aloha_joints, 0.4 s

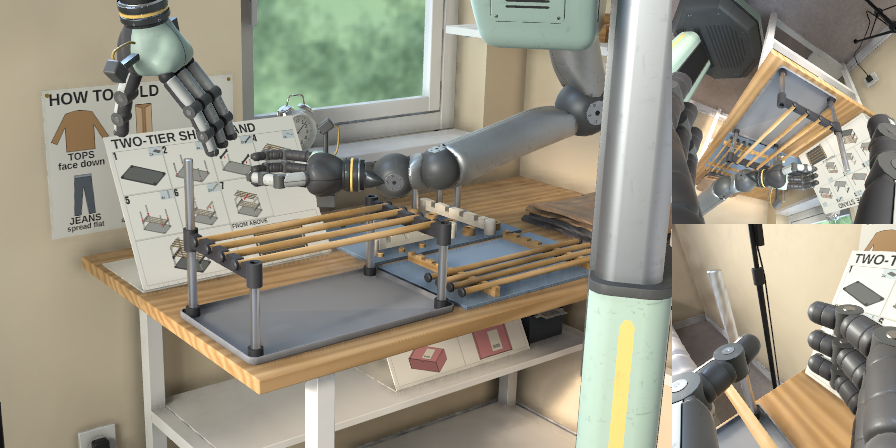R joints -18 14 -32 100 21 11 96, 513 -80 241, 97 23 -1, 23 -97 0, 36, tips 0 -27 145, 23 26 147, 0 26 147, -23 26 147. L joints 127 68 -132 108 -71 23 -59, 460 362 405, -4 -26 -96, 99 -14 0, 126, tips 0 76 145, 23 -74 147, 0 -74 147, -23 -74 147. Torso joints 927. Base. Camera -114 1518 666, 28 -92 -29, -96 -29 1
[2.209, 1.181, -2.308, 1.889, -1.236, 0.406, -1.038, 1.00, 0.000, 0.076, 0.145, 0.023, -0.074, 0.147, 0.000, -0.074, 0.147, -0.023, -0.074, 0.147, -0.319, 0.240, -0.557, 1.749, 0.372, 0.188, 1.675, 0.28, 0.000, -0.027, 0.145, 0.023, 0.026, 0.147, 0.000, 0.026, 0.147, -0.023, 0.026, 0.147, 0.927, 0.000, 0.000, 0.000]

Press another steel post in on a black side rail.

[2.209, 1.181, -2.308, 1.888, -1.235, 0.406, -1.039, 1.00, 0.000, 0.076, 0.145, 0.023, -0.074, 0.147, 0.000, -0.074, 0.147, -0.023, -0.074, 0.147, -0.481, 0.291, -0.461, 1.809, 0.471, 0.274, 1.734, 0.29, 0.000, -0.028, 0.144, 0.023, 0.026, 0.147, 0.000, 0.026, 0.147, -0.023, 0.026, 0.147, 0.927, 0.000, 0.000, 0.000]
